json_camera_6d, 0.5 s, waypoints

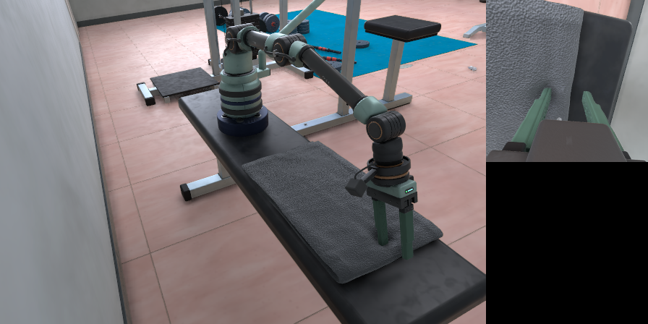R 288 158 627, 20 93 30, 38 21 -90, 47. Camera 989, -8 -83 -56
{"arm": {"position": [0.288, 0.158, 0.627], "rotation": [0.901, -0.299, 0.314, 0.382, 0.207, -0.901], "gripper": 0.047}}

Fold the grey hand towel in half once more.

{"arm": {"position": [0.273, 0.147, 0.659], "rotation": [0.901, -0.296, 0.316, 0.410, 0.351, -0.842], "gripper": 0.048}}
